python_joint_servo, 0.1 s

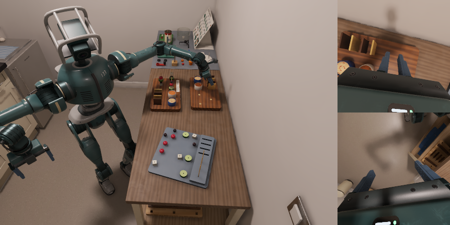R joints 140 87 -118 115 102 -109 29, 333 -417 233, 0 0 -100, 0 100 0, 110. L joints 101 96 -98 85 -109 68 36, 403 688 148, 36 35 -87, 70 -72 -1, 23. Torso joints 396. Base. Camera 1053 -351 1011, -52 50 -70, 69 72 0
right.servo_j([2.450, 1.525, -2.064, 2.012, 1.775, -1.902, 0.511])
right.gripper.move(0.110)
left.servo_j([1.763, 1.674, -1.717, 1.487, -1.901, 1.185, 0.634])
left.gripper.move(0.023)
torso.move(0.396)
base.move(0.000, 0.000, 0.000)

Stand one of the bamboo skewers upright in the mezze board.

left.servo_j([1.756, 1.616, -1.674, 1.585, -1.941, 1.273, 0.776])
left.gripper.move(0.024)
